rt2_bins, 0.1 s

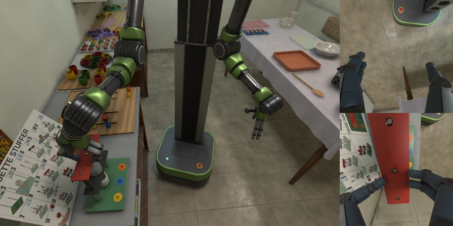R 678 -265 237, -1 0 -100, -31 95 1, 43, tips 0 -30 129, 12 30 131, -12 30 131. L 171 390 24, 0 0 -100, -100 0 0, 126, tips 0 75 145, 12 -74 147, -12 -74 147. Base. Camera 941 119 809, -69 -19 -70, -25 97 -2

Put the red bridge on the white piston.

0 128 128 123 128 128 128 197 128 128 128 128 128 128 128 128 128 128 128 128 128 128 128 0 128 128 128 128 128 128 128 128 128 128 128 128
